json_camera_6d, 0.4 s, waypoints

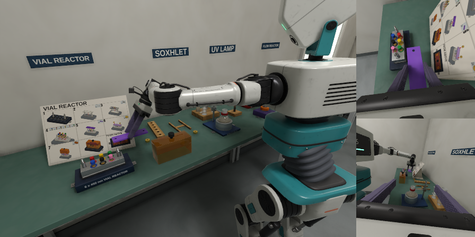R 530 -212 1026, -95 22 -21, -28 -40 87, 128. L -241 72 806, -47 88 7, -49 -33 80, 49. Base. Camera 1331, -5 -91 -41
{"right": {"position": [0.530, -0.212, 1.026], "rotation": [-0.106, -0.890, -0.443, -0.280, -0.401, 0.872], "gripper": 0.128}, "left": {"position": [-0.241, 0.072, 0.806], "rotation": [-0.729, -0.342, -0.592, -0.494, -0.334, 0.802], "gripper": 0.049}, "base": [0.000, 0.000, 0.000]}

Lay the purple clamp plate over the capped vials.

{"right": {"position": [0.531, -0.213, 1.026], "rotation": [-0.105, -0.890, -0.444, -0.280, -0.402, 0.872], "gripper": 0.128}, "left": {"position": [-0.308, 0.100, 0.708], "rotation": [-0.727, -0.345, -0.594, -0.496, -0.334, 0.801], "gripper": 0.039}, "base": [0.000, 0.000, 0.000]}
